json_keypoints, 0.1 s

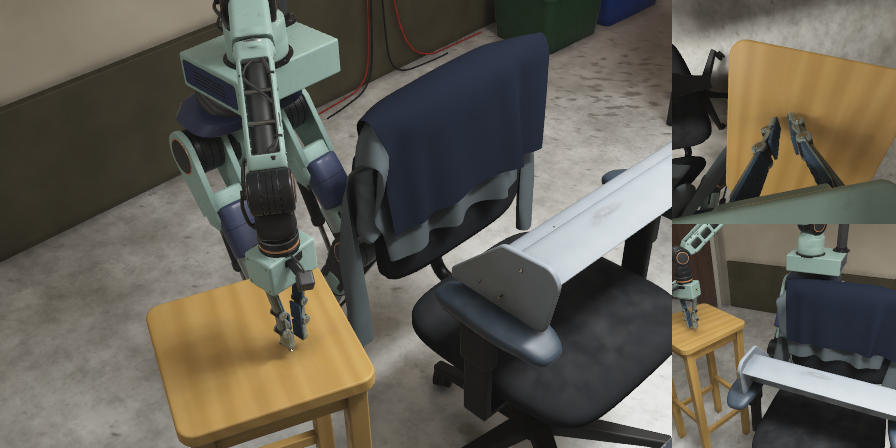R 564 -359 773, 0 1 -100, 7 -100 -1, 16. Camera 1449 -929 1757, -64 49 -59, 65 75 -8
{"arm": {"points": [563.4, -360.0, 892.8, 562.5, -341.1, 773.0, 565.2, -377.1, 772.7]}}

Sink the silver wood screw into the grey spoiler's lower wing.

{"arm": {"points": [562.6, -363.2, 887.9, 561.6, -344.4, 768.0, 564.6, -380.4, 767.8]}}
